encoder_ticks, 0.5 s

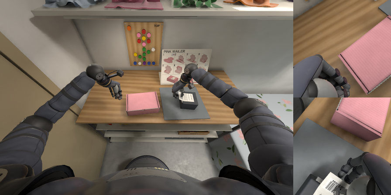R joints 61 35 -65 72 73 -83 -53, 574 -251 878, -5 -47 -88, 9 88 -47, 11, tips 15 38 125, 21 74 125, 4 55 126, -13 73 122, -28 78 109. L joints 46 41 -44 108 58 -93 50, 498 169 960, -38 -18 -91, -93 5 37, 0, tips 15 -42 124, 21 -51 125, 4 -49 125, -12 -51 122, -27 -53 110. Torso joints 745. Base. Head 0 53. Camera 125 0 1448, 61 0 -80, 0 -100 0
2738,2452,1304,2871,2877,1099,1450,11,15,38,125,21,74,125,4,55,126,-13,73,122,-28,78,109,2568,2516,1546,3274,2704,994,2616,0,15,-42,124,21,-51,125,4,-49,125,-12,-51,122,-27,-53,110,745,0,0,2048,2048,2647

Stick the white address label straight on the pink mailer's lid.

2738,2456,1311,2878,2885,1098,1451,0,17,59,116,21,61,123,4,49,122,-13,70,121,-27,77,109,2568,2516,1546,3273,2704,994,2616,0,16,-44,123,21,-48,125,4,-49,124,-12,-52,122,-27,-54,110,745,0,0,2048,2048,2647
